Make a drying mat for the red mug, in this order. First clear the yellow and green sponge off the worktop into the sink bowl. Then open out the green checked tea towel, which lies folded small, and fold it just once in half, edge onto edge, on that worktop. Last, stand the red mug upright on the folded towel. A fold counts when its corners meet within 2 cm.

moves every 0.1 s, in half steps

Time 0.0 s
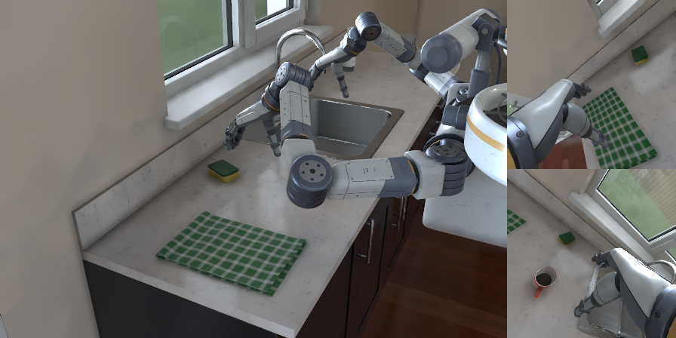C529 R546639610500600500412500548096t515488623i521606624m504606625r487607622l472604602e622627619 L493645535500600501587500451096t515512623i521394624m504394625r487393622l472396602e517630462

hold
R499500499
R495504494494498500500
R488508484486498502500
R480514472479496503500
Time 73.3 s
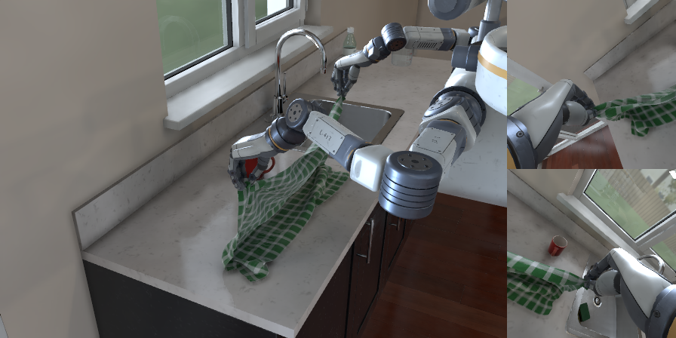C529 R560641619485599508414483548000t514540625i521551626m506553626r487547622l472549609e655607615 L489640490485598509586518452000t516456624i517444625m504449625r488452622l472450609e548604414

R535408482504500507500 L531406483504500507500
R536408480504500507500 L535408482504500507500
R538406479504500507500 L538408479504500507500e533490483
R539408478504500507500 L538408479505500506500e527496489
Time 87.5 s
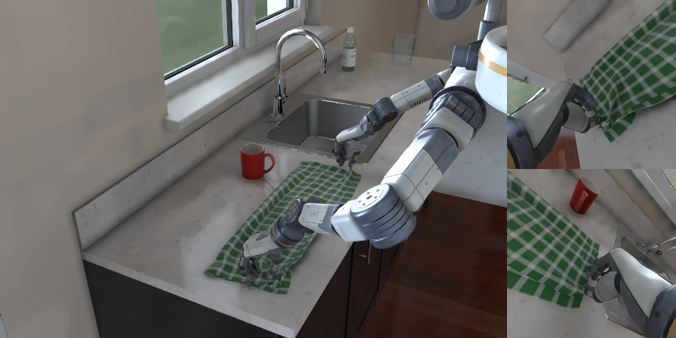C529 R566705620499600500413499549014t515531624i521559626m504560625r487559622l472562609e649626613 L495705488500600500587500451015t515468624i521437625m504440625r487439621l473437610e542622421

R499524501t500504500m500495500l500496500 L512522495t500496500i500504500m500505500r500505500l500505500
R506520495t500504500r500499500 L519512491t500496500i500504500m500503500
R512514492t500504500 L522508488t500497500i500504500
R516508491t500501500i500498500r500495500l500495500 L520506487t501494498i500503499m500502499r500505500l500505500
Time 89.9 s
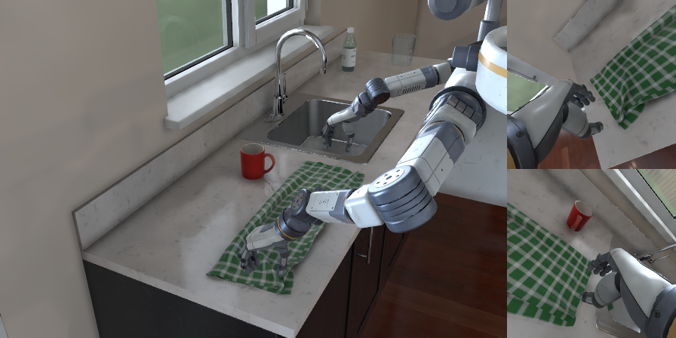C529 R556686617499600500413499549060t515508625i521583626m504584626r487585622l471586610e646625614 L496692478500600500587500451051t515487625i521422626m504421625r487419622l472420610e546611415

R429450505499502501500t501477499i500526499m500527500r501521500 L474484445r500494500l501490499
R433462507495512507500t500485497m500516498r500513499l501513494 L476484447t500502500r500497500
R442476507494522514500i500507498m500506499r500509499l501507496 L477486448
R444486507491532519500 L482488457
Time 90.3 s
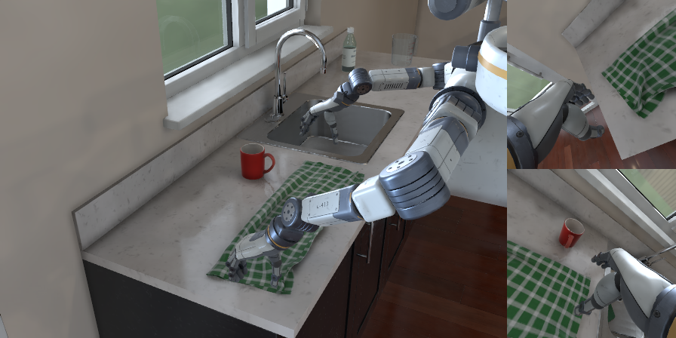C529 R541679618492600496419496559096t515489623i521605625m504606625r488605622l472603603e635631614 L491689467500600500587500451060t515491624i521416626m504416625r487415622l472413610e550604413

R444490507489536521500t500498500l500502499 L486490470
R443496506488536522500 L492496485
R443500506490536522500 L499500496
R443502506489538521500
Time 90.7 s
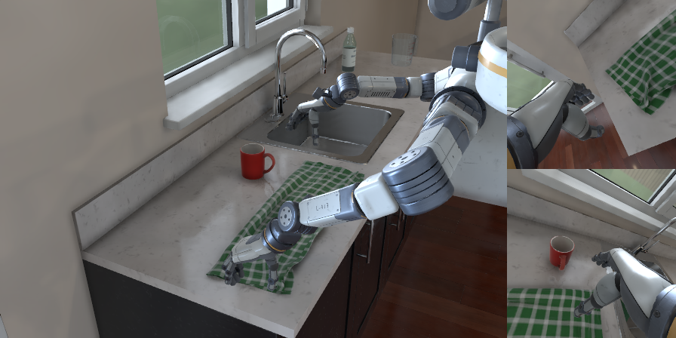C529 R528678619475596492440490579096t515487623i521606624m504606625r488607622l472604602e625639611 L490688464500600500587500451060t515491624i521416626m504416625r487415622l472413610e550601413

R443502506488536522500
R442502507489536524500e450524475
R443504506489536521500
R442502504489536521500
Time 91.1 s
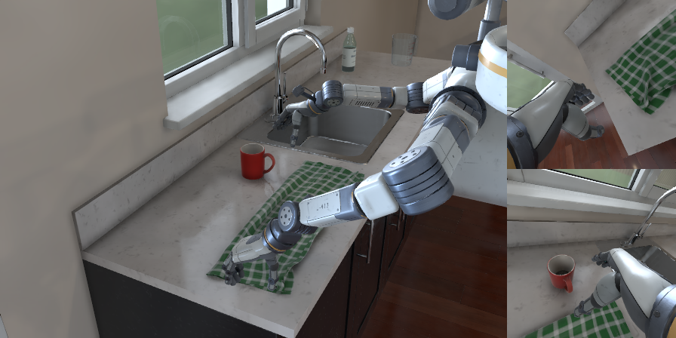C529 R515678620457590493466491593096t515488623i521606624m504606625r488607622l472604602e614644605 L490688464500600500587500451060t515491624i521416626m504416625r487415622l472413610e550601413

R442502504489536521500
R440502503488538522500
R442502504489536521500
R447502505491532519500
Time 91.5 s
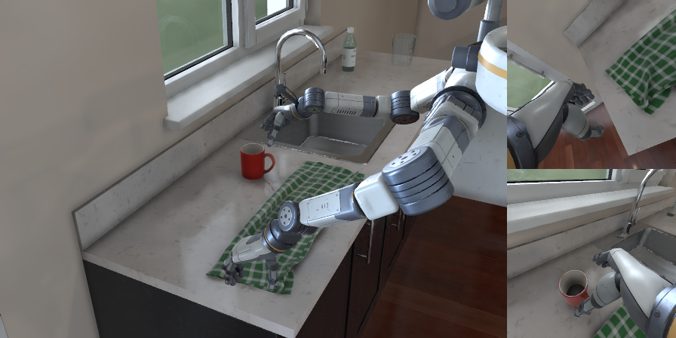C529 R503678621444583498490495599096t515488623i521606624m504606625r488607622l472604602e601648596 L490688464500600500587500451060t515491624i521416626m504416625r487415622l472413610e550601413

R456502502492528518500
R469500501495520513500
R480502499497512508500
R490500501498506504500
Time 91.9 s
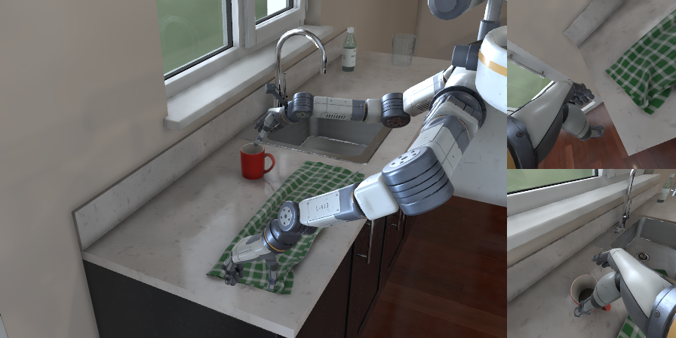C529 R495678622436577504506500600096t515488623i521606624m504606625r488607622l472604602e592647590 L490688464500600500587500451060t515491624i521416626m504416625r487415622l472413610e550601413

R497500500
hold
hold
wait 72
R492514500
